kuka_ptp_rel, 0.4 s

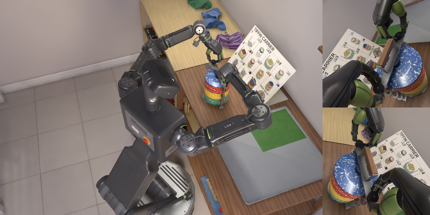R joints 117 32 -103 106 82 -64 58, 498 -49 1038, -1 0 -100, 93 36 -1, 21, tips 15 27 125, 23 63 125, 6 62 125, -10 42 58, -21 41 53. L joints 86 30 -60 73 93 -82 -25, 574 112 1041, 0 1 -100, -40 92 0, 23, tips 15 -29 124, 23 -67 125, 6 -67 125, -10 -40 61, -21 -41 55. Torso joints 371. Base. Camera -470 -662 2286, 38 47 -80, 74 -67 -4

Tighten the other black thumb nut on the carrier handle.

R: PTP_REL {A1 -0.05, A2 -0.02, A3 0.30, A4 -0.25, A5 0.20, A6 -0.24, A7 -0.30}
R: GRIP(5.9)
R: SET_thumb({thumb_x 0.0, thumb_y -3.5, thumb_z 1.2})
R: SET_index({index_x 0.5, index_y 1.7, index_z 1.1})
R: SET_middle({middle_x 0.3, middle_y 1.2, middle_z 0.5})
R: SET_little({little_x -0.8, little_y 0.0, little_z 0.1})
L: PTP_REL {A1 2.05, A2 2.50, A3 -5.40, A4 16.28, A5 -24.11, A6 -0.60, A7 53.85}
L: GRIP(24.1)
SET_torso({t1 -1.8})
